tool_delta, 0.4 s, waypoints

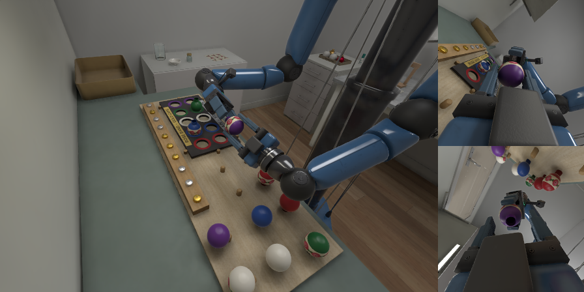R 55 326 486, 38 12 -92, 62 71 35, 75. L 68 329 458, -61 -12 79, 61 -70 37, 53. Base. Camera 511, 4 66 75, 100 -7 0

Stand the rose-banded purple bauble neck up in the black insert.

R498500515502498500500 L497502511497505498494 B500500500
